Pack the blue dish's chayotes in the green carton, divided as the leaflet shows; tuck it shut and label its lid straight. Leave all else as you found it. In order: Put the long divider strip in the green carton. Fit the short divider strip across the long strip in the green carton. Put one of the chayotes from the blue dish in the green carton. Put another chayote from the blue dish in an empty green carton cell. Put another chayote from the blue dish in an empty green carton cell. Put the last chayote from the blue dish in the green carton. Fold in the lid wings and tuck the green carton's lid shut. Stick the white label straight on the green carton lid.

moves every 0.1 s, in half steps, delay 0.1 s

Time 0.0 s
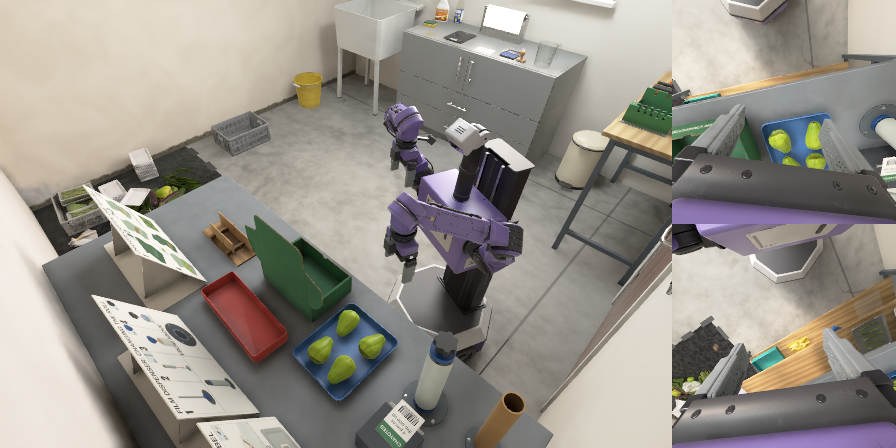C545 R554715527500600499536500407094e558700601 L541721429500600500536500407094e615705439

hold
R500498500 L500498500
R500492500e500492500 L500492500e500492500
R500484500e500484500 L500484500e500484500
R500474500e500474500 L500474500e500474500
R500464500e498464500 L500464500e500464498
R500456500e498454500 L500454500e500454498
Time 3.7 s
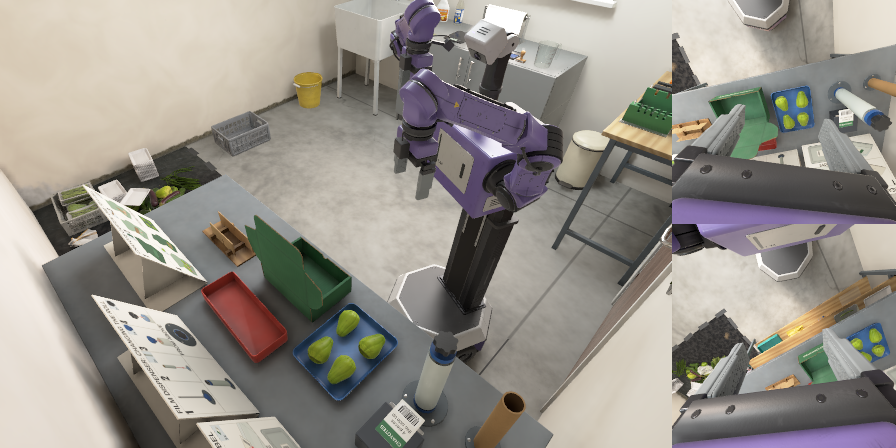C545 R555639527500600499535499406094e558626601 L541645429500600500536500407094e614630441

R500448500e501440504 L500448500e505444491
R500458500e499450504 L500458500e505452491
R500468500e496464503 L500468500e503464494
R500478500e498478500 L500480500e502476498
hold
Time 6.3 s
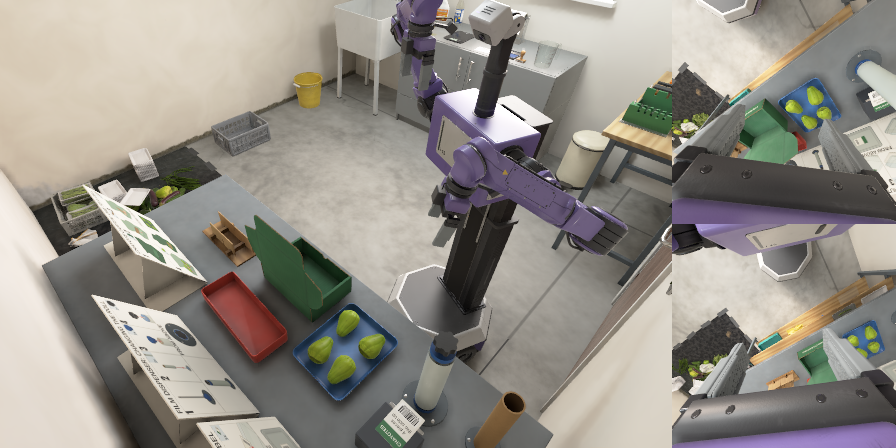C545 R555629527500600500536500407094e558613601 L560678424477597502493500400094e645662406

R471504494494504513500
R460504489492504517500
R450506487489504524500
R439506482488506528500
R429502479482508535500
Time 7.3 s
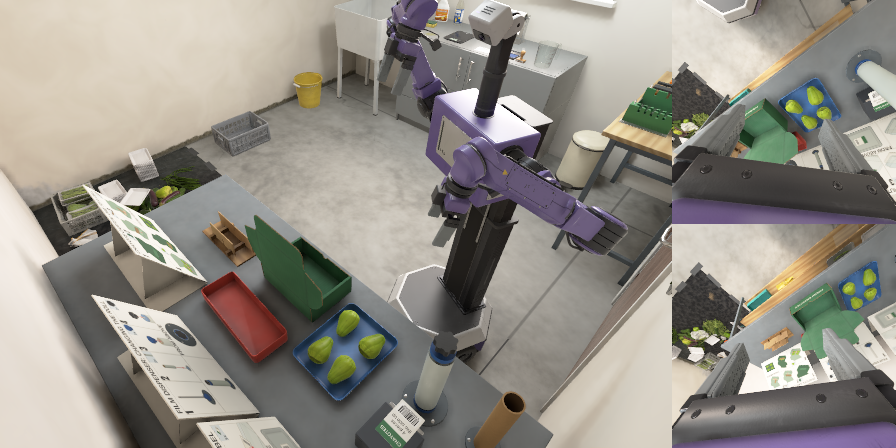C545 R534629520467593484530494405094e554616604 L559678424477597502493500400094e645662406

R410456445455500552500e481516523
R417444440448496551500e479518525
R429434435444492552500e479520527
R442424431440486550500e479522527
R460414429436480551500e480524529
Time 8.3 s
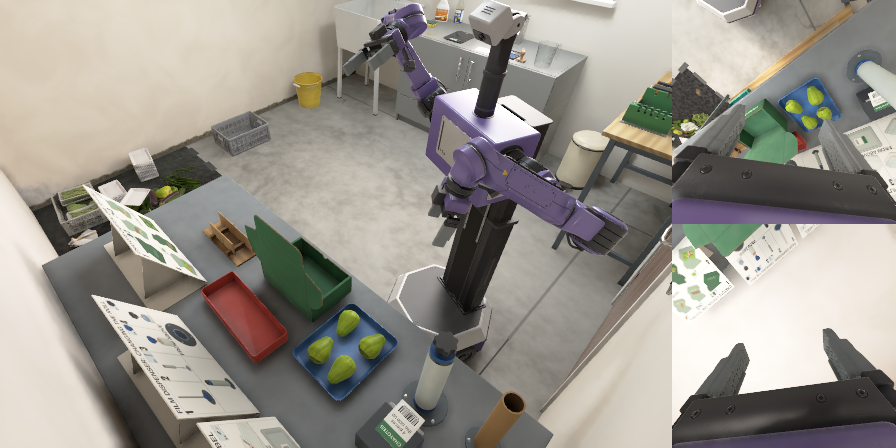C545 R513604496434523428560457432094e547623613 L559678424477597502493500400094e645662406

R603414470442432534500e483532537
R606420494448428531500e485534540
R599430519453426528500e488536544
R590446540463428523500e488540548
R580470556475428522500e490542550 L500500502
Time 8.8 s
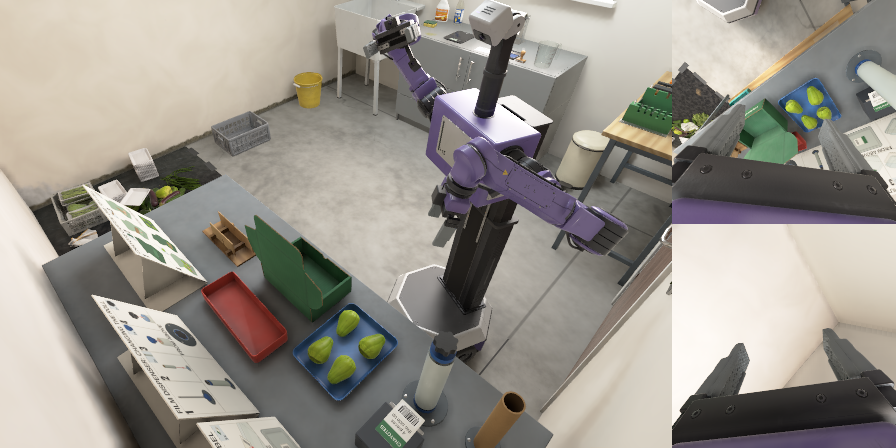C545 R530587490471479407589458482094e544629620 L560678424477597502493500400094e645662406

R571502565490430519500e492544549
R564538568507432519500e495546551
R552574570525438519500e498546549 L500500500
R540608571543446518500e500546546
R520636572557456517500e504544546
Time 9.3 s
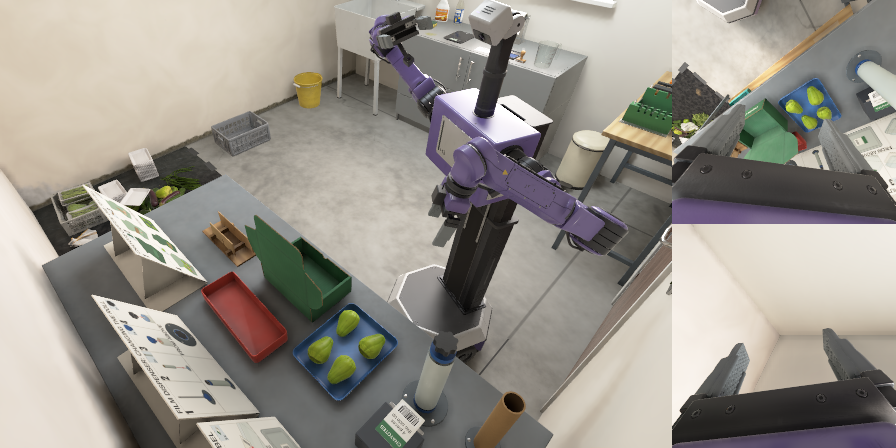C545 R544587502518471406591469527094e543637630 L560678424477597502493500400094e645662406

R500658575569468515500e506544544
R480674579577480514500e505542538
R459682586584492513500e507542537
R442686593586504511500e509540535
R425684601588514510500e510540533
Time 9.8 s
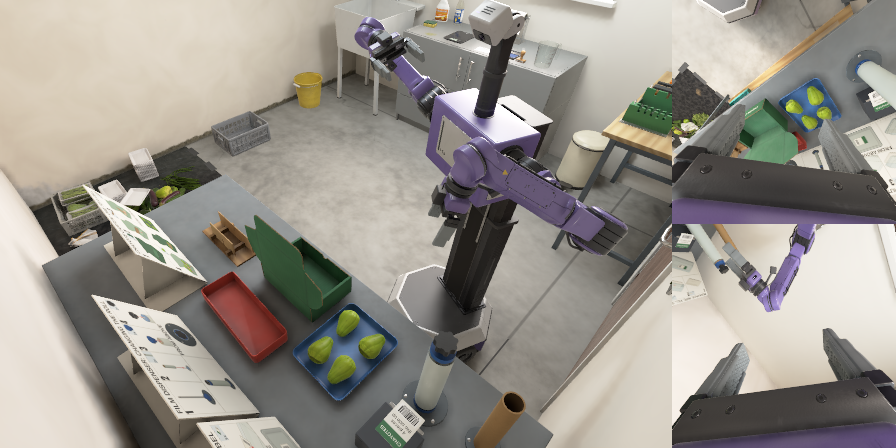C545 R545616516540514409588464533094e544646639 L560678424477597502493500400094e645662406

R414676608588524510500e510538531
R404664616586532509500e510536527
R399650622582538509500e511532525
R400636626576542510500e511532523
R402618628572546513500e513530522
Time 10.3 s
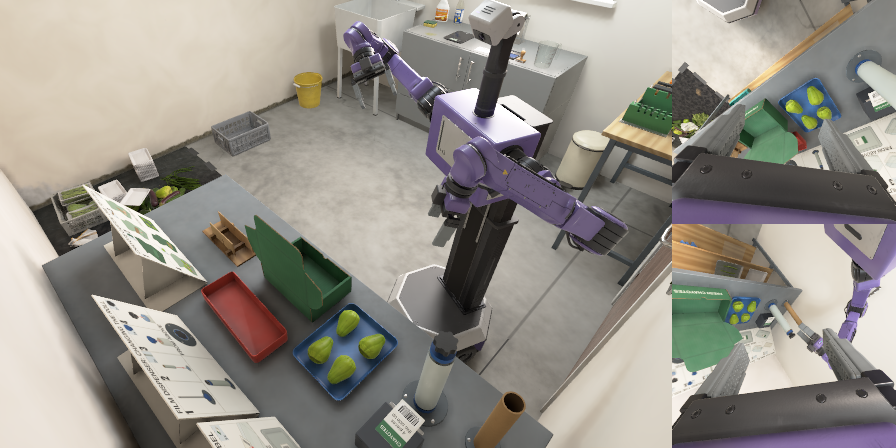C545 R529650537525563427592460497094e546654645 L560678424477597502493500400094e645662406

R406602628566548513500e511528519
R411586623560546514500e510526517
R421572616552544513500e510524515
R430558608546542514500e510518511
R439546599540538513500e507518509
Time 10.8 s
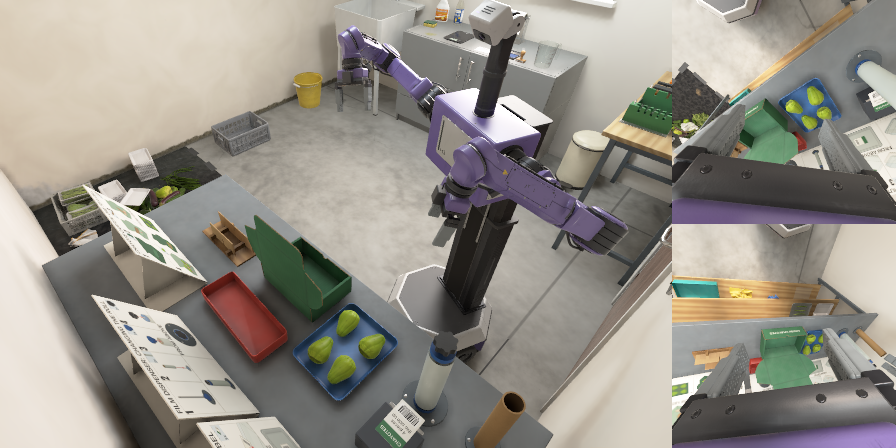C545 R511670561501590456587477456094e549660649 L560678424477597502493500400094e645662406

R449536588536534511500
R457528574530528510500
R467520559523524509500
R476514544517518508500
R486508528511512505500
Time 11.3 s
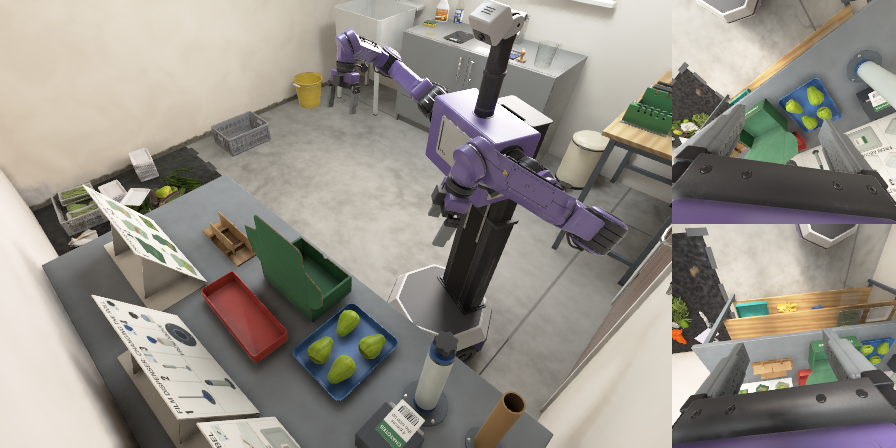C545 R501677578487597478575495434094e550663651 L560678424477597502493500400094e645662406

R492504515
hold
hold
hold
hold
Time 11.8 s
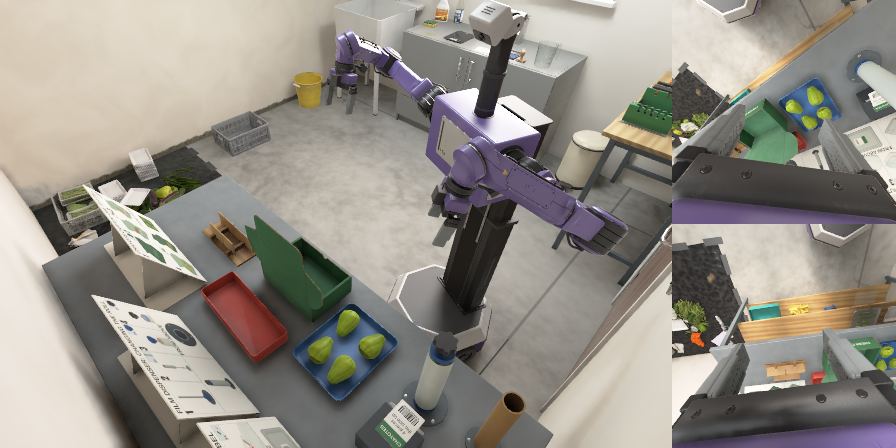C545 R499678581485597484572500430094e551664651 L560678424477597502493500400094e645662406

B502500497
B506500490
B512500479
R496502501 B520499467
L492502501 B527499456
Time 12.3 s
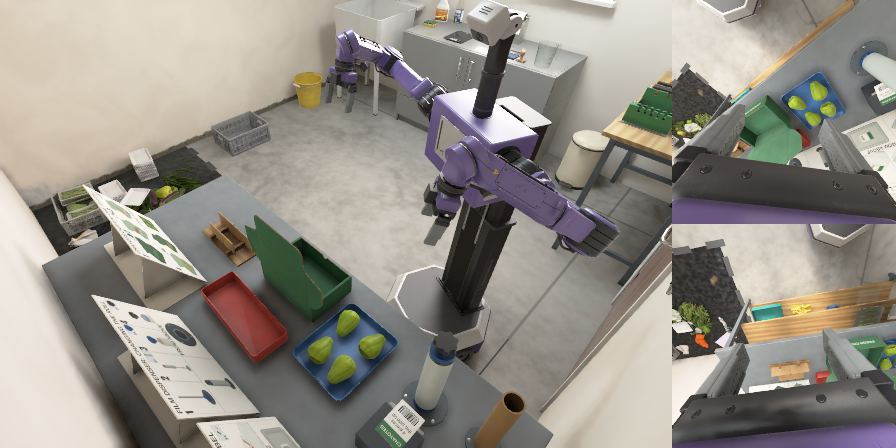C545 R499678585484597484569500428094e551664653 L553678426477597503489500401094e639662405

R494502503 B532498447
R496502503 B537498439
L498500502 B541497431
B545497426
B547497422
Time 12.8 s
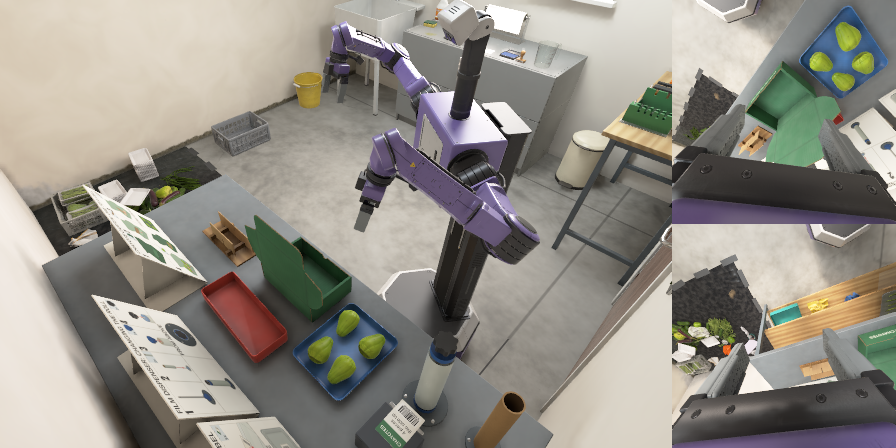C545 R493678608481597488551500414094e559664661 L511678440479597508468500405094e595662401

R499502504 L497500504 B549496420
B550496418
B549496420
B547497424
B544497427
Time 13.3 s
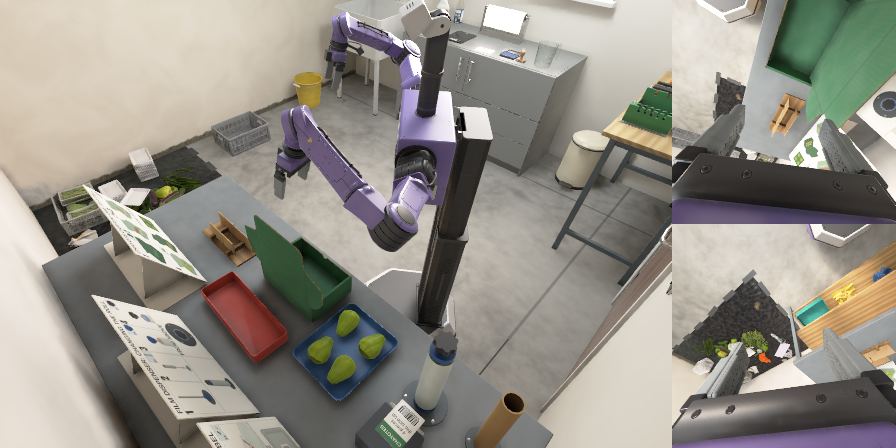C545 R493678638478597494524500403094e572664670 L461678473482597513442500419094e531662411

B541497432
B537497439
B532498449
R502498498 L504498497 B525499460
R501498496 B519499469
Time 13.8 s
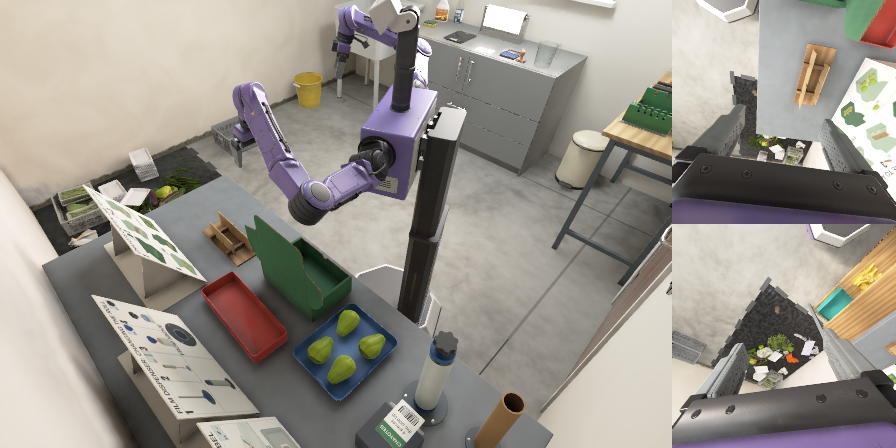C545 R500679662478597499501499400094e586664674 L430678509486598517424500435094e478662435

B512499479
B506499490
R499498496 L503498496 B501499501
B499499510
B499499519
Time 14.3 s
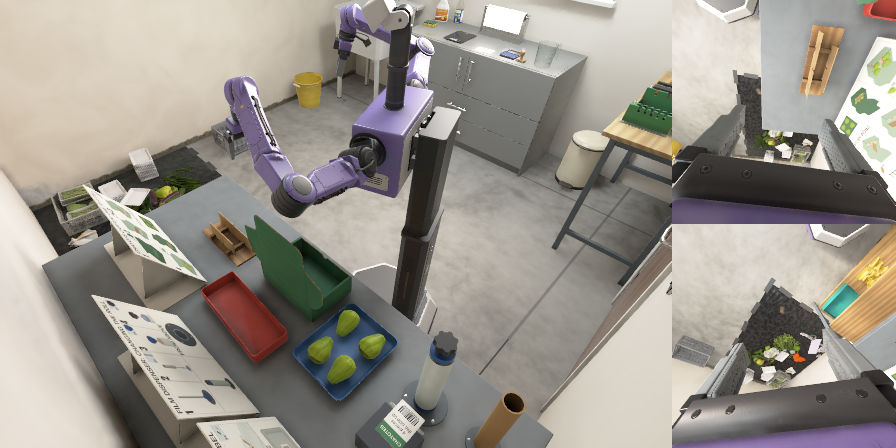C545 R501678665478597500498500400094e587664675 L426678514486597517422500437094e471662439

B499499527
L498502498 B499499536
B499499544
R500500498 L501500496 B499499552
B499499559
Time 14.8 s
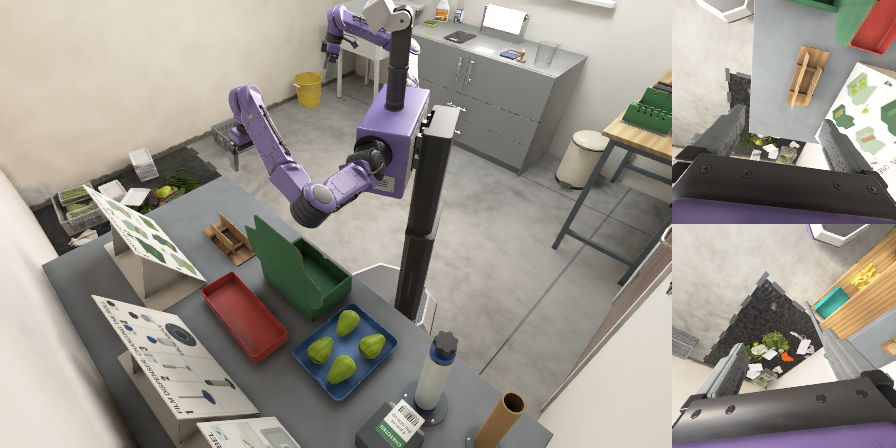C545 R486678657478597497510500401094e573664677 L432678497484597516431500428094e484662430

B499499565
R498500498 B499499570
L500500498 B498499574
B498499579
B499499581
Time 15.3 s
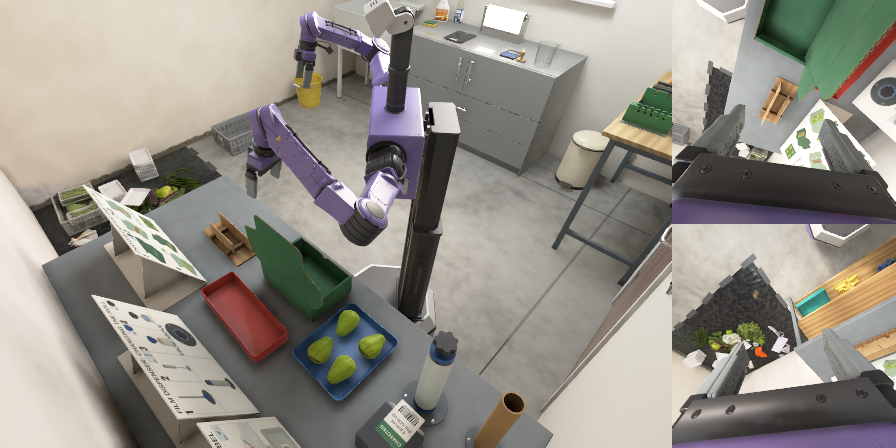C545 R461679635479597492535500406094e541663677 L448678467481597511451500413094e514662415

B499499584
B499499585
B499499586
B499499585
B499499584
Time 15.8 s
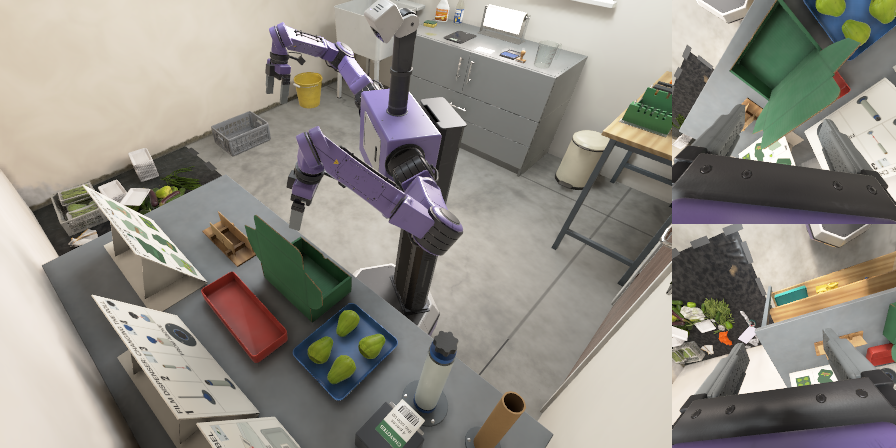C545 R439678601483597486562500421094e503663665 L478678437478597505480500402094e555663408

B499499581
B499499578
B499499574
B499499569
B499499563
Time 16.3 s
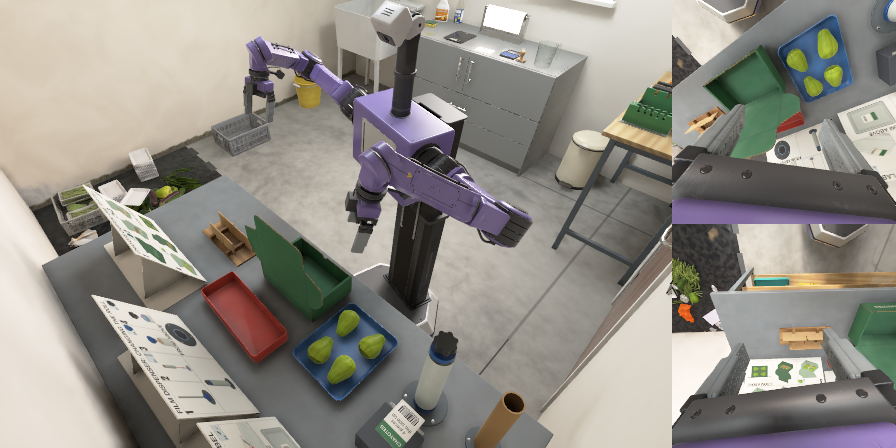C545 R428678561488597481583500444094e466663639 L515678417477597498511500401094e602663415

B500499557
R500500502 B500499550
L498500502 B500499544
B500499535
L498500502 B500499526
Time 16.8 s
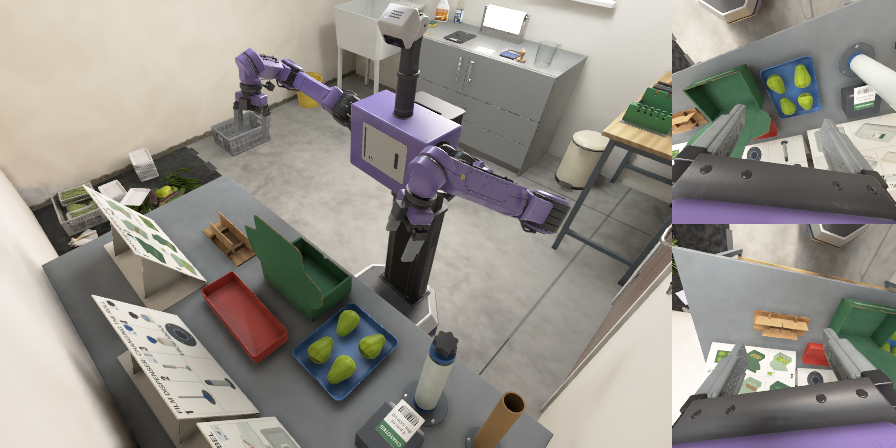C545 R427678540491597480591500458094e453663624 L537678412478597494527500404094e622663423

R501500504 B500499518
B500499510
R499500504 L496498501
hold
hold
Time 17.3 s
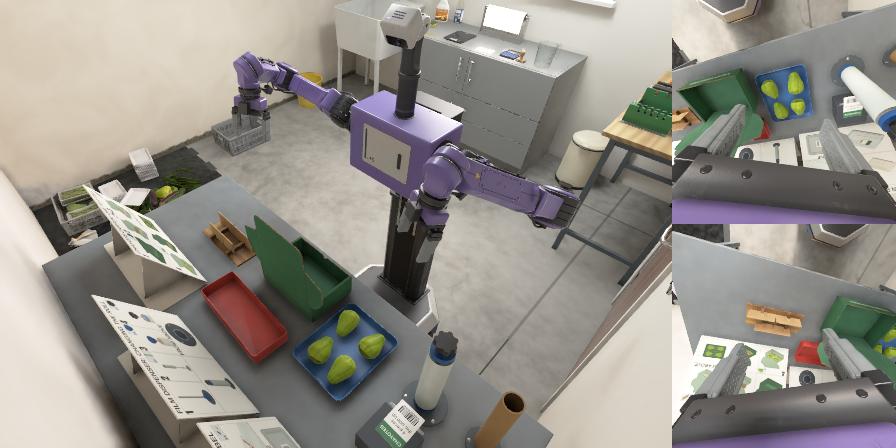C545 R428678534492597479593500463094e448664618 L543678411478597493531500405094e629662427

L500500500
hold
hold
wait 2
R482530488502490502460 B500500500
R465562476506478503460
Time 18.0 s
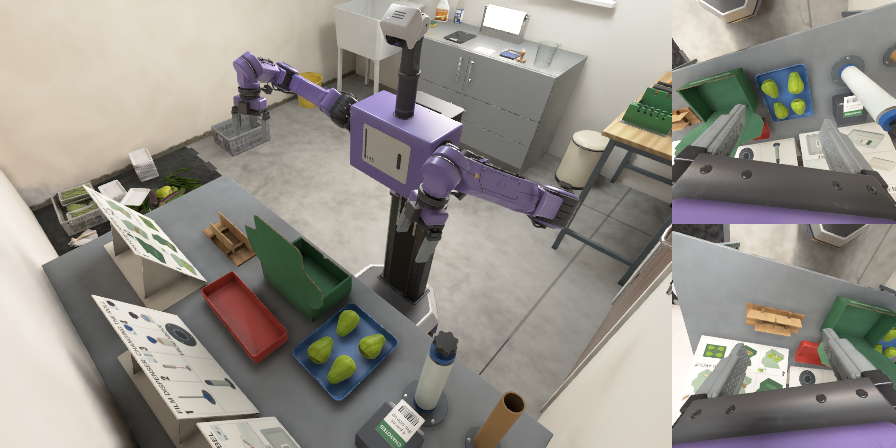C545 R427678534492597479593500463094e448664618 L542678411479597493531500405094e628662427

R445596463511462505460
R434614456513448506473
R429622455515438506500
R431624455515430506500
R434620456517424506500
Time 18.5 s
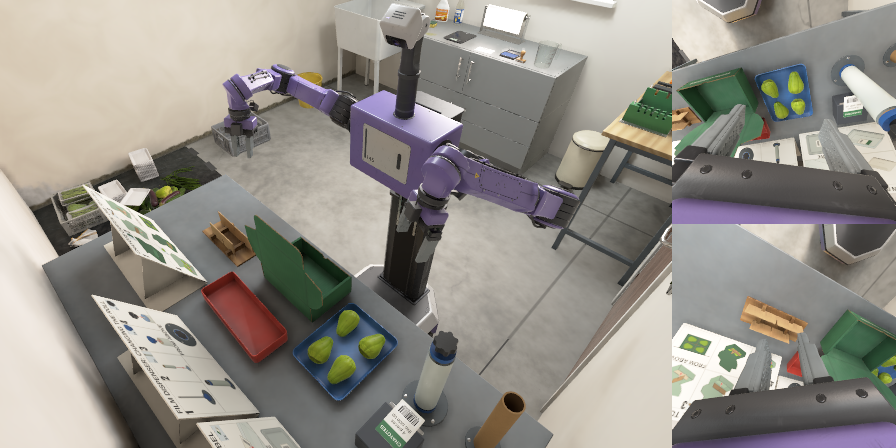C545 R418695528494599484599504487035e445664614 L542678411478597493531500405094e628662427

R438618458515422504500
R438620456515420504500e466516428
R436624456514422502500e468524424
R435630454512426500500e469530415
R438632456512434500500e472536413
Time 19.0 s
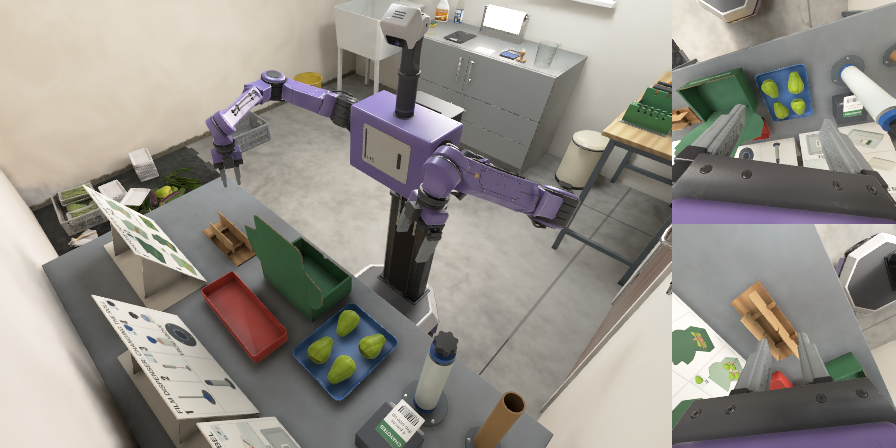C545 R405718519498600494593504538035e439665600 L543678411478597493531500405094e628662427

R451622462508448501500e478538422
R464604473506460501500e484536438
R480568483e491526463
R489536491
hold
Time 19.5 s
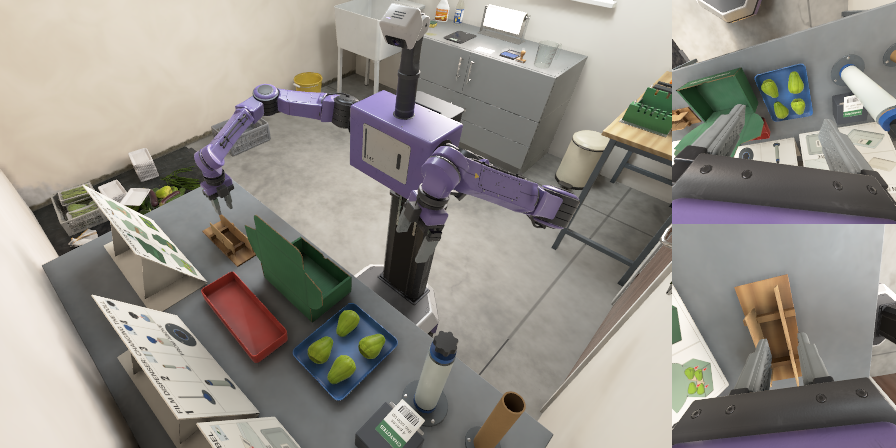C545 R396740513500600500574500567035e434672586 L542678411479597493531500405094e628662427

R498504500500498500500
hold
R500500500
hold
R500504500
